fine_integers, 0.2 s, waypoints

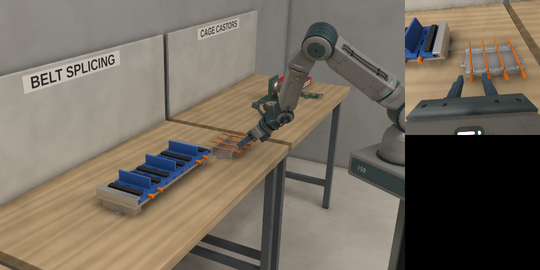R 340 -515 75, 33 -64 -69, -88 -47 1, 42. Base. Camera 1429 898 802, -50 -79 -36, -85 53 0
34018,-51456,7526,21975,-13189,9242,4249,0,0,0

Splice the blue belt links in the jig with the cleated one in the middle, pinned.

34235,-51524,6017,21976,-13190,9242,3049,-1,0,-3
